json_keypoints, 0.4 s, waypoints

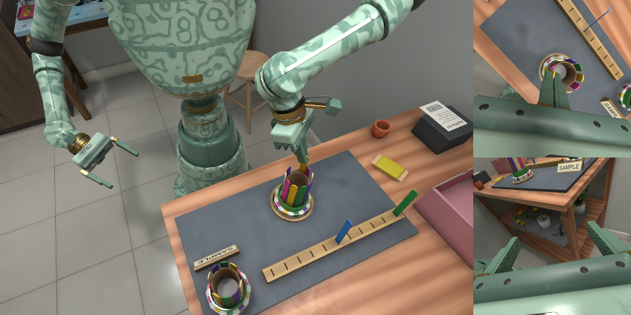R 324 -241 847, 50 80 -33, 83 -55 -6, 110. L 454 248 988, 23 30 -93, 80 -60 0, 0. Base. Camera 803 70 1495, -59 4 -81, 12 99 -4
{"right": {"points": [263.9, -337.1, 886.7, 270.0, -205.5, 851.2, 378.4, -276.9, 843.1]}, "left": {"points": [427.2, 211.8, 1099.1, 462.5, 242.0, 987.9, 446.2, 254.3, 988.0]}, "base": [0.0, 0.0, 0.000]}

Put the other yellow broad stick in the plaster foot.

{"right": {"points": [263.8, -337.0, 886.7, 269.9, -205.4, 851.3, 378.2, -276.8, 843.2]}, "left": {"points": [428.0, 213.8, 1088.7, 463.4, 244.0, 977.6, 447.1, 256.3, 977.7]}}
